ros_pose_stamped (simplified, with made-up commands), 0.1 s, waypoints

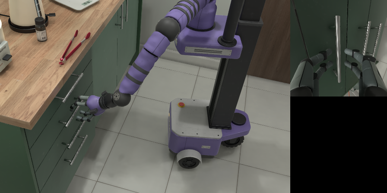R 600 438 44, 80 -19 -57, -56 13 -82, 32, tips 18 -24 146, 18 23 146, -18 23 146, -18 -23 146. Camera 320 1575 1178, -1 -74 -67, -100 -4 6
pose: {position: {x: 0.5995, y: 0.4376, z: 0.0438}, orientation: {x: -0.549, y: 0.696, z: -0.363, w: 0.286}}
gripper: {position: 0.0317}
thumb: {thumb_x: 0.0184, thumb_y: -0.0242, thumb_z: 0.1463}
index: {index_x: 0.0184, index_y: 0.0235, index_z: 0.1465}
middle: {middle_x: -0.0184, middle_y: 0.0235, middle_z: 0.1465}
ring: {ring_x: -0.0184, ring_y: -0.0235, ring_z: 0.1465}

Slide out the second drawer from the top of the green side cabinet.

pose: {position: {x: 0.6124, y: 0.4341, z: 0.0342}, orientation: {x: -0.547, y: 0.698, z: -0.363, w: 0.286}}
gripper: {position: 0.0237}
thumb: {thumb_x: 0.0184, thumb_y: -0.0203, thumb_z: 0.1463}
index: {index_x: 0.0184, index_y: 0.0185, index_z: 0.1465}
middle: {middle_x: -0.0184, middle_y: 0.0185, middle_z: 0.1465}
ring: {ring_x: -0.0184, ring_y: -0.0185, ring_z: 0.1465}
